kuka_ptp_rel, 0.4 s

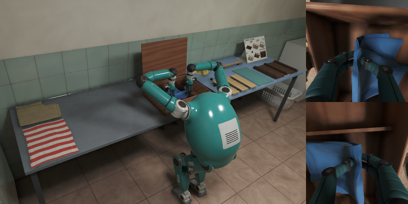R joints 132 65 -68 124 112 -95 -90, 393 -97 100, 1 0 -100, -100 -1 -1, 5, tips 0 -11 145, 12 11 145, -12 10 146. L joints 142 67 -81 125 -64 88 89, 387 100 100, 0 1 -100, 100 2 0, 4, tips 0 11 144, 12 -9 146, -12 -10 146. Torso joints 297. Base. Camera -902 1170 1153, 68 -48 -55, -53 -84 8

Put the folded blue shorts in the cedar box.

R: PTP_REL {A1 0.56, A2 0.51, A3 -1.28, A4 2.05, A5 -0.02, A6 1.58, A7 1.20}
R: GRIP(0.0)
L: PTP_REL {A1 -0.19, A2 0.16, A3 -0.08, A4 1.81, A5 -0.31, A6 -0.82, A7 1.42}
L: GRIP(0.0)
SET_torso({t1 -0.9})
